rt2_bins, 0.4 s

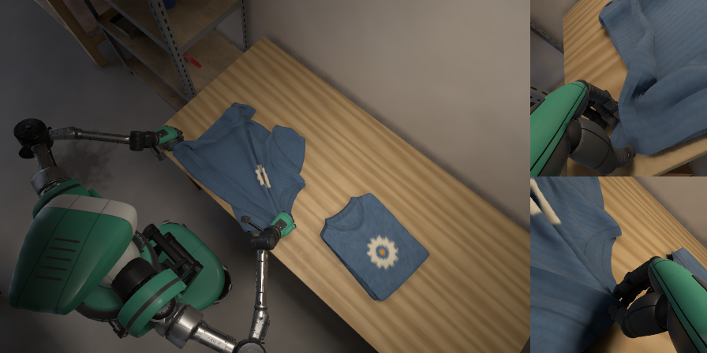R 524 -293 845, 7 0 -100, 100 1 7, 0, tips 16 44 122, 20 59 125, 4 58 125, -12 52 121, -28 55 109. L 471 272 816, 2 -2 -100, -100 -2 -2, 36, tips 15 -21 124, 21 -71 126, 4 -72 125, -12 -73 121, -28 -75 109. Base. Camera 329 -389 2077, 23 21 -95, 68 -73 0

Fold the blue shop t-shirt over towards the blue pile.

0 128 128 128 128 128 128 253 128 128 128 128 128 128 128 128 128 128 128 128 128 128 128 128 128 126 128 128 128 159 128 128 128 129 127 128 128 128 128 128 128 128 128 128 128 128 128 128
